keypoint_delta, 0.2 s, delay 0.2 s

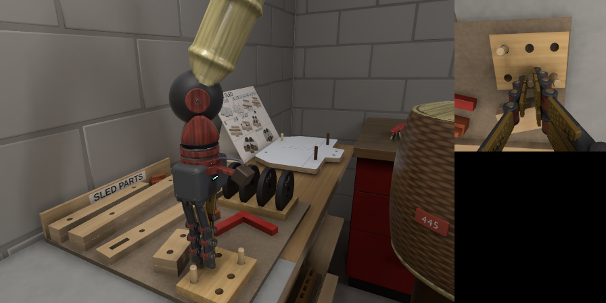R -48 328 452, 0 100 1, -49 1 -87, 9. Base. Camera 390, -1 29 96, 100 3 0

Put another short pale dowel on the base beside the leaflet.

R501454502495500492503500507
